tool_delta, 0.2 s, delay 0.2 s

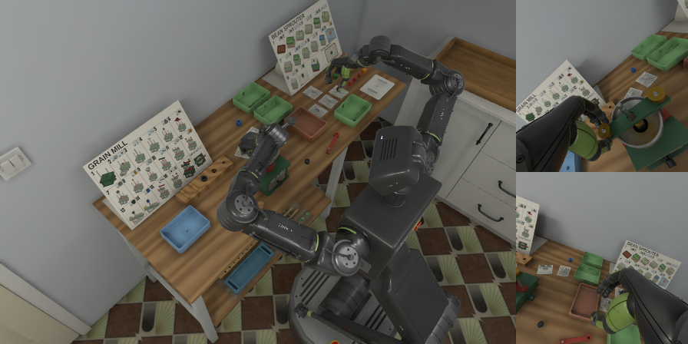R 269 970 1097, -20 97 -17, -62 1 79, 33, tips 15 23 125, 24 71 125, 6 71 125, -10 41 66, -21 39 60. L -26 1083 858, -1 100 0, 73 0 -69, 20, tips 15 -27 124, 24 -63 125, 6 -62 125, -10 -42 56, -22 -41 52. Base. Camera 1287, -1 81 59, 100 1 0

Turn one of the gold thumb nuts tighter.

R501500500500500500499t500501500i500500500m500500500r500500499l500500500 L499500500500501558484t501481495i498512497m500508497r499500499l500500500 B500500500
